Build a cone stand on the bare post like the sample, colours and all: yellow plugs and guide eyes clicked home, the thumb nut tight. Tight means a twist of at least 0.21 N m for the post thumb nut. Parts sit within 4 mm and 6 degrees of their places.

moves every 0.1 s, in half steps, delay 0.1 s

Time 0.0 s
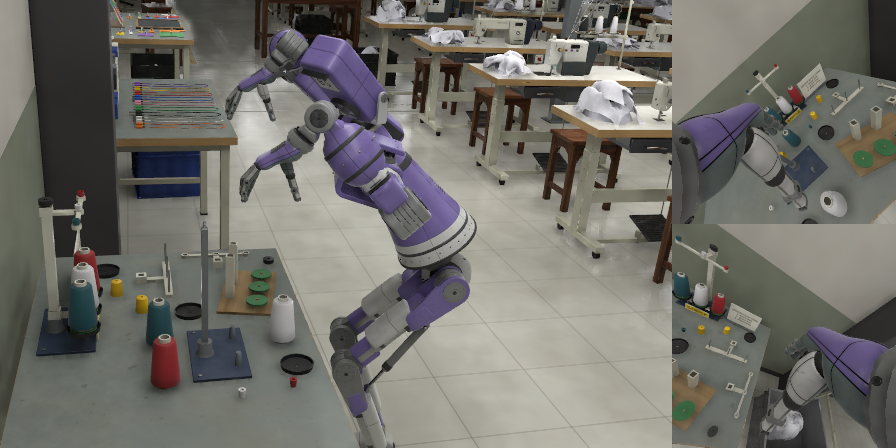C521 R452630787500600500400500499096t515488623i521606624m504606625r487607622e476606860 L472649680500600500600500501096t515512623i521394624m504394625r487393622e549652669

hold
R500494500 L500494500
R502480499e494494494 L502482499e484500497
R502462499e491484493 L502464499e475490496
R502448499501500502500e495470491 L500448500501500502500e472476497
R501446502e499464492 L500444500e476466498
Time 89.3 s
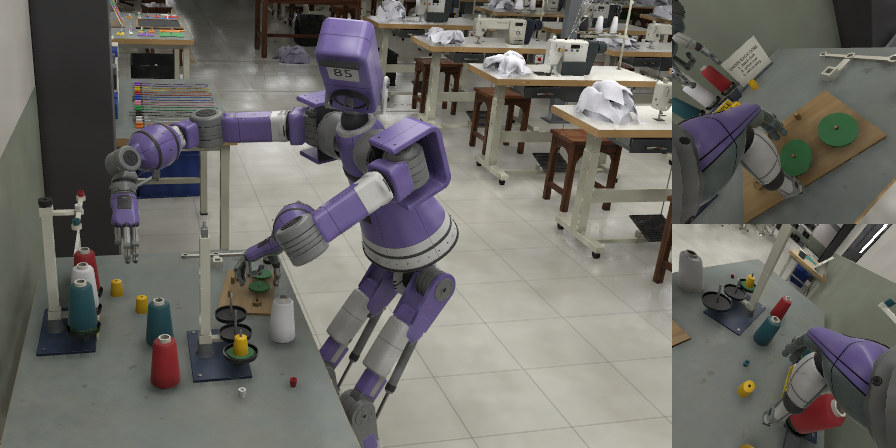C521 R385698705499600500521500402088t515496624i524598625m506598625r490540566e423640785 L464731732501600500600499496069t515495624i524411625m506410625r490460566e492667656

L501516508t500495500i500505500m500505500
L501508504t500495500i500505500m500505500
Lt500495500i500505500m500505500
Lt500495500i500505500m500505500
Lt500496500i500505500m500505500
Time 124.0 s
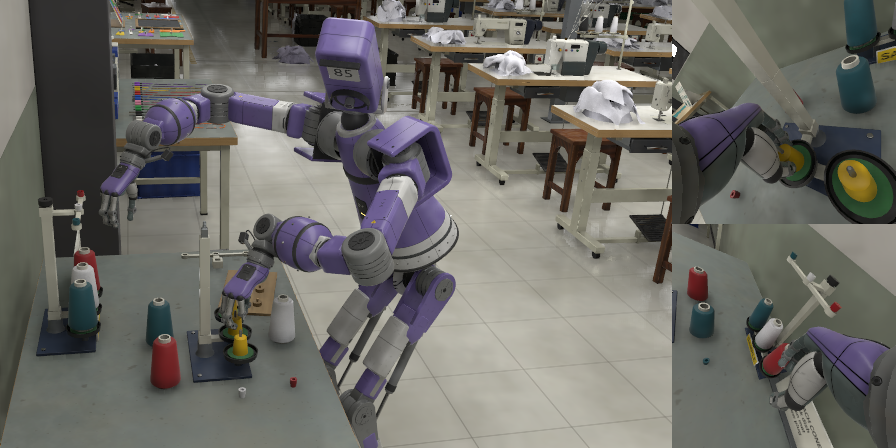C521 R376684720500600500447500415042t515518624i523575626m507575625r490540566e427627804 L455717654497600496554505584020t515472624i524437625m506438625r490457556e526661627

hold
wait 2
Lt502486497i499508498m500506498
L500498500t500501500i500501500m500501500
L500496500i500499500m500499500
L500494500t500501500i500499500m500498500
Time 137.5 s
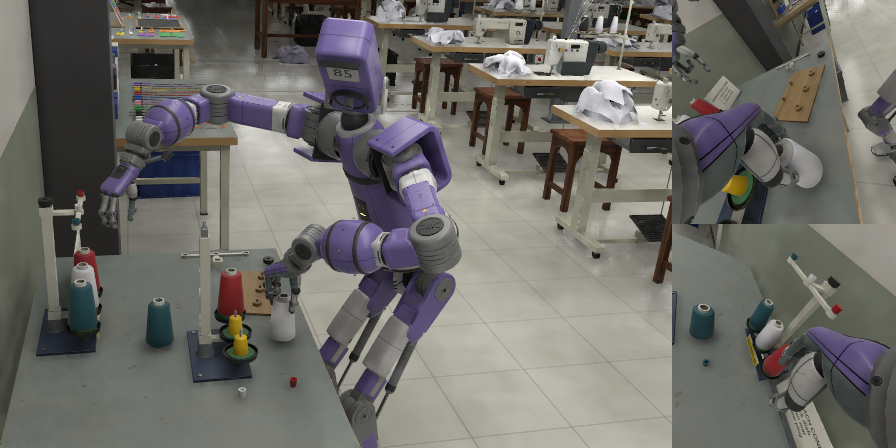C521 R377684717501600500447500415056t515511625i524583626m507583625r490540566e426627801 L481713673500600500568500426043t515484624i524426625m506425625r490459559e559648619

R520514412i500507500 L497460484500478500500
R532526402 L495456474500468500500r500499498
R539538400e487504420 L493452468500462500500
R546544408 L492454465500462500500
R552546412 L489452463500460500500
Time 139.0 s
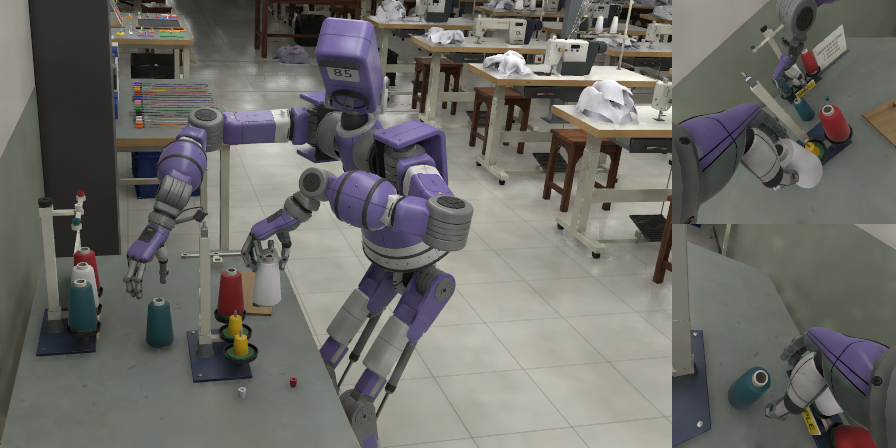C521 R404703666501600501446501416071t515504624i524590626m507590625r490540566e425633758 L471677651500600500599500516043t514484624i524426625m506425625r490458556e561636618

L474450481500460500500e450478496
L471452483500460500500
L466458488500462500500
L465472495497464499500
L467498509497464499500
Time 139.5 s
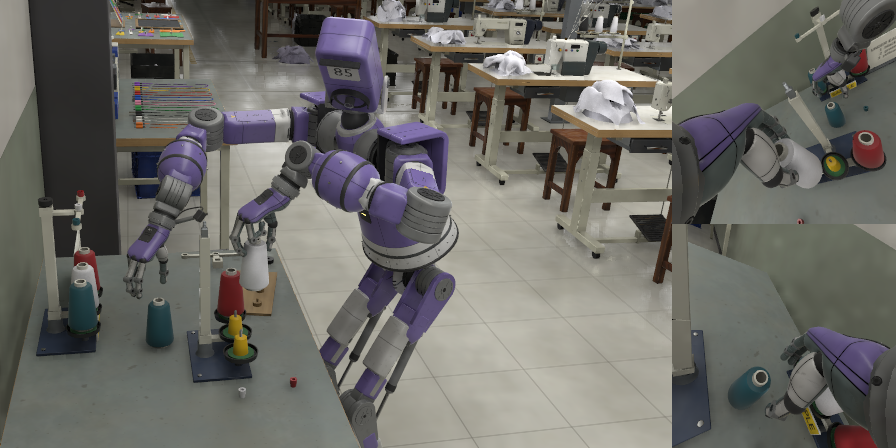C521 R404703666501600501446501416071t515504624i524590626m507590625r490540566e425633758 L463666647500600500586500551043t514484624i524426625m506425625r490458556e547632617

L475526519498462501500
L486548522500462500500t503478496i498512498r500499499
L491554518500462500500
L496556512500462500500
L499556509500462500500e459522510
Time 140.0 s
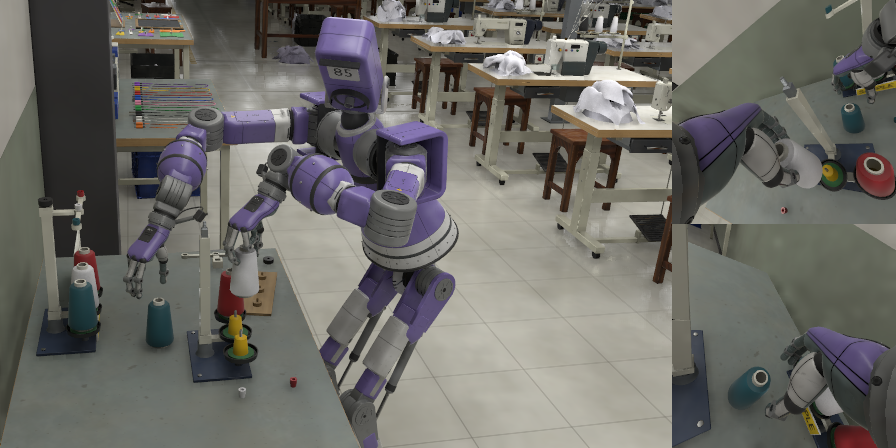C521 R404703666500600501446501416071t515504624i524590626m507590625r490540566e425633758 L460677651500600500566500575043t516484625i523426626m506426625r490457556e532637619

L499542504500470500500
L501528502500480500500
Lt501477495
L500504500
hold
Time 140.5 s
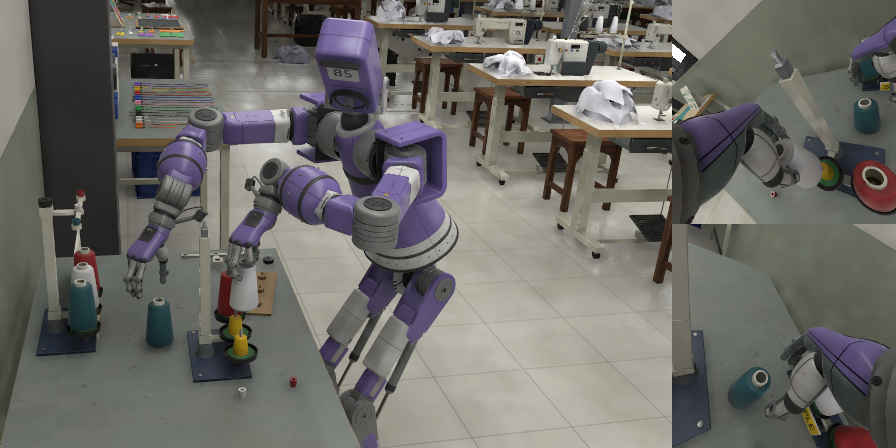C521 R404702666500600501446501416071t515504624i524590626m507590625r490540566e424633759 L460683652500600500554500584043t516484625i523426626m506426625r490457555e528640621

hold
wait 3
L491502505
L481504511t500477495
L477508512502500499500
L482508510
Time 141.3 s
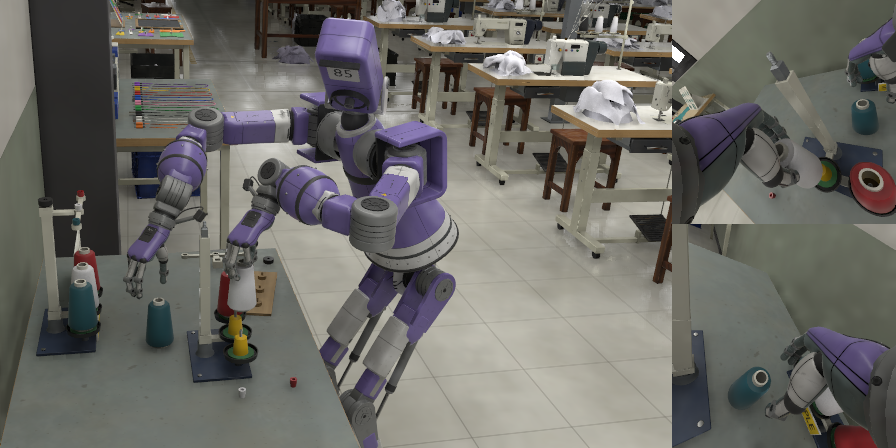C521 R404703666501600501446501416071t515504624i524590626m507590625r490540566e424633759 L457684653500600500554500584043t515484624i523426626m506425626r490457555e524641622

L489508506
L495510504
L496518501
L498528501
L500540500
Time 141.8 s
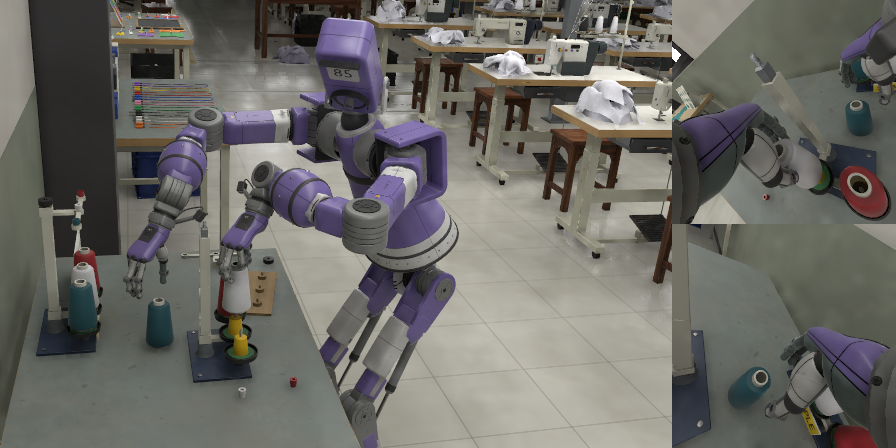C521 R404703666501600501446501416071t515504624i524590626m507590625r490540566e424633759 L455689654500600501554499584043t514484624i523426626m506425626r490457555e523643623

L500548500
L500550500e503522503
L500546500e501518504
L501534502e503512501
L500522500e503508501
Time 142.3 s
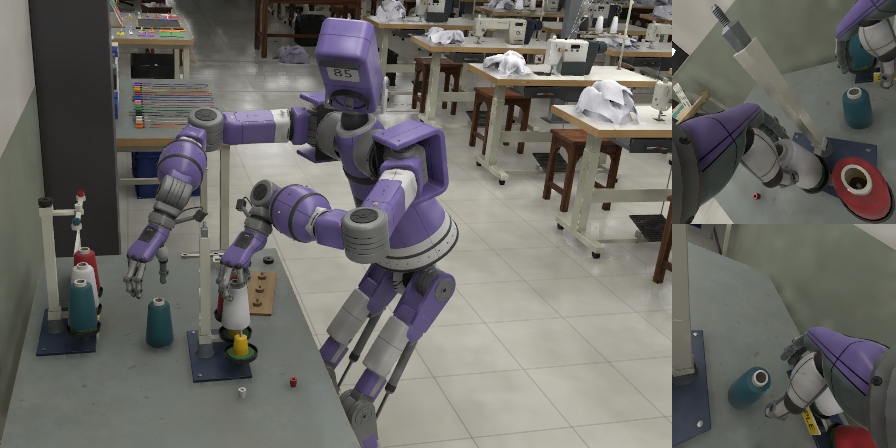C521 R404703666501600501446501416071t515504624i524590626m507590625r490540566e424633759 L455700655500600501554499584043t514484624i523426626m506425626r490457555e524648623

L500510500
hold
hold
hold
R509520495t500503500i500499500m500497500 Lt502483497i499509498m500508498
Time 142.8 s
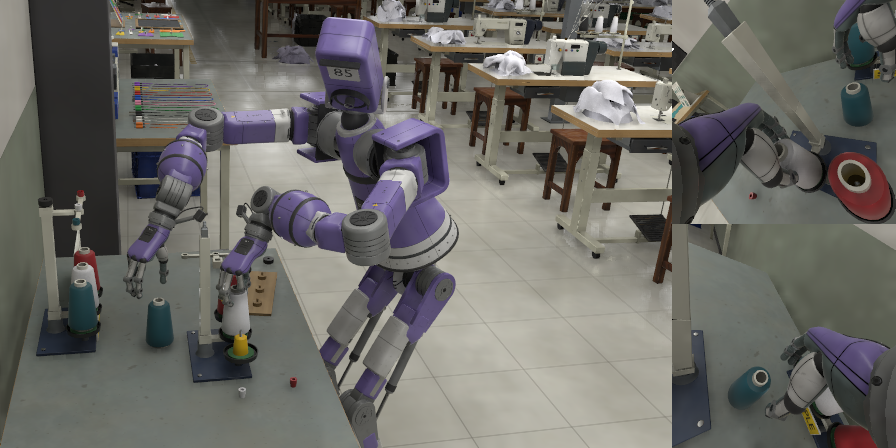C521 R404703666500600500446501416071t515504624i524590626m507590625r490540566e425633759 L455701655500600501554499584043t514484624i523426626m506425626r490457555e524649623

R518542490499498503500t500505500i500496500m500495500 Lt501494499i500503499m500503499
R523556486e506526481 Lt500501500i500499500m500499500
R521552486t500504500i500496500m500495500e507524483 L500502500502500499500t500501500i500498500
R516540490t500504500i500496500m500495500e506520485 Lt500501500i500498500m500498500
R510526492t500504500i500496500m500495500 Lt500502500i500497500m500497500
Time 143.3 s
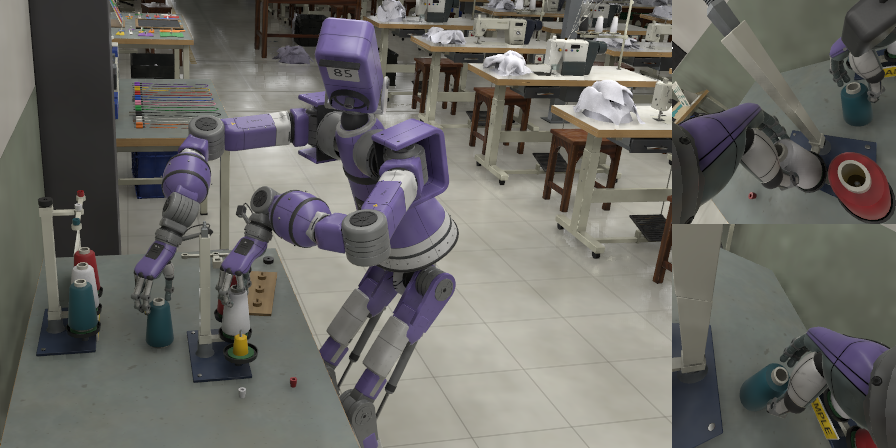C521 R409714663500600500447500415059t515510624i524585626m507583625r490540566e426639755 L455701655500600502554498584048t514486624i523424625m506424625r490457555e524649623

R503512497t500504500i500496500m500495500 Lt500505500i500494500m500493500r500501502
Rt500504500i500495500m500495500 Lt501508500i500491500m500490500r500501505
Rt500504500m500495500 Lt501505500m500493500r500501505
Rt500504500i500495500m500495500 Lt501502500r500501505
Rt500499500i500495500m500495500 Lr500501505
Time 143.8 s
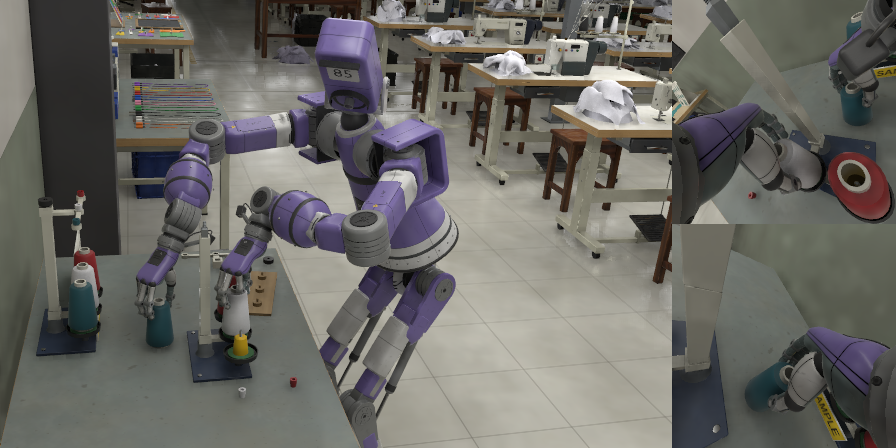C521 R409715663499600500447500415048t515514625i523578626m507576626r490540566e426640754 L455701655500600502554498584063t514493624i523415625m506414625r490458561e524649623

Ri500494500m499500500 Lr500501505
Rt500502500i500499500m500499500
Rt500512499i500497499m500496499r500500499 Lr500501502
Rt501521497i499494499m500491498r500500497
Rt501523496i499490498m499489497
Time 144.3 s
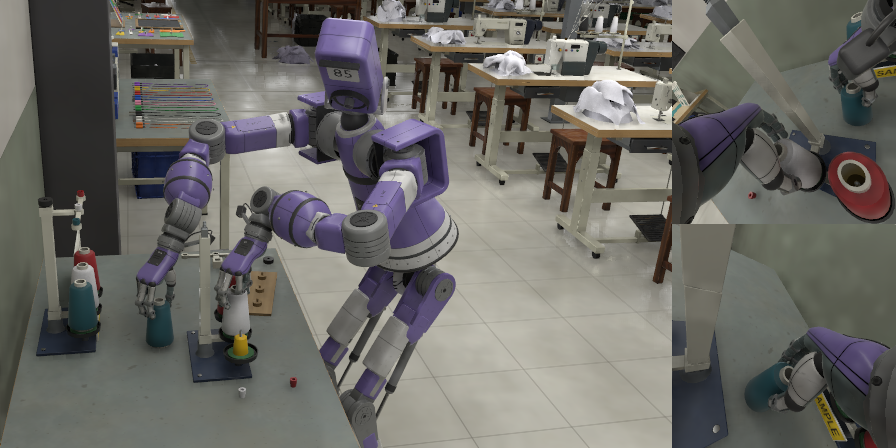C521 R409715663499600500447500415045t515516625i524576625m507575626r490540565e426640754 L455701655500600502554498584063t515493624i523415625m506414625r490460566e524649623

R500498500i499489498m499489496r500500497 L502498499
R501484497t501522495i499488497m500487496r500500497 L502488499
R501466491500498500500i499488498 L502472495
R507436477500496500500t502523495r500500497 L511448483500508500500
R515414463500494500500 L524426471500518500500
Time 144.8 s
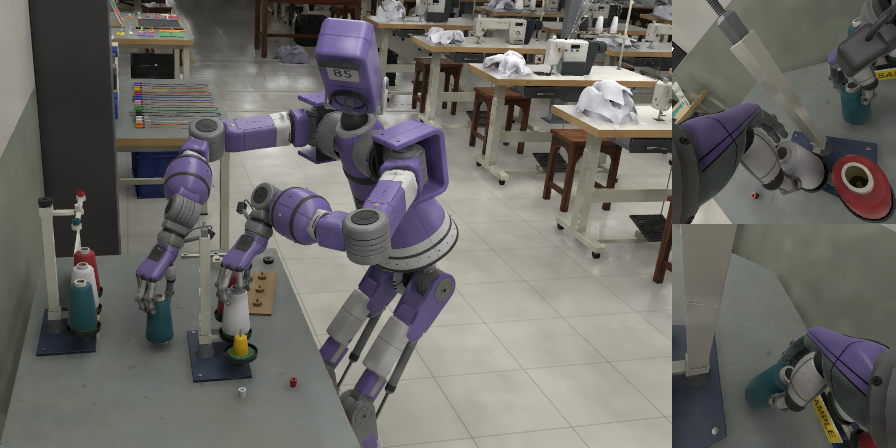C521 R410709661500600500448500415043t515516624i524574625m507574625r490540561e426637753 L456696653500600502556498583063t515493624i523415625m506414625r490460566e526646622

R520396453500492500500r500501497e509446471 L536410456498526501500e576442474
R523400450500492500500e513446466 L541406452498528501500e586442479
R524398447500490500500e519450462 L546404448500528500500e598448483
R528402446500490500500r500501498e522456459 L551412444500528500500e605460491
R532402445500492500500e525460457 L554434430500528500500e616472500
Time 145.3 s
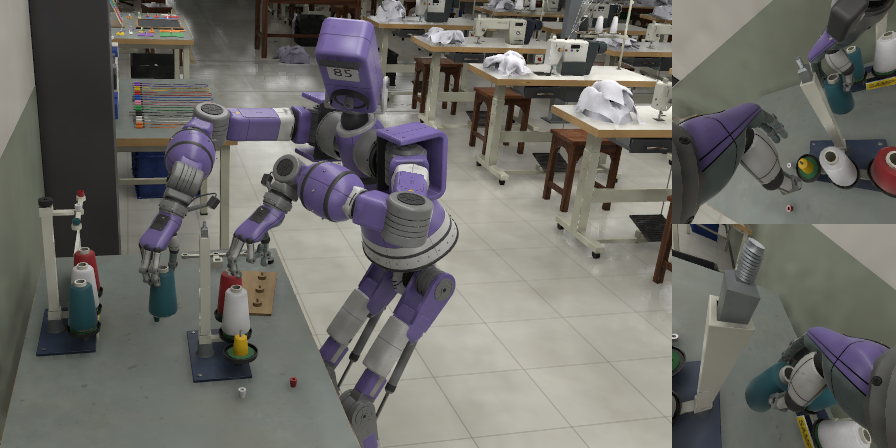C521 R416684648500600500455500411043t515516624i524574625m507574625r490542557e430625744 L466673641500600501574500567063t515493624i523415625m506414625r490460566e549634617

R538406445500492500500e530464453 L556460417500528500500
R548414443500492500500e536464451 L554480405500528500500
R558424442500490500500e541466448 L549488403498526501500
R576454450500492500500e536480458 L536494422498520501500
R587486464498492501500e522504467 L522498448498514501500
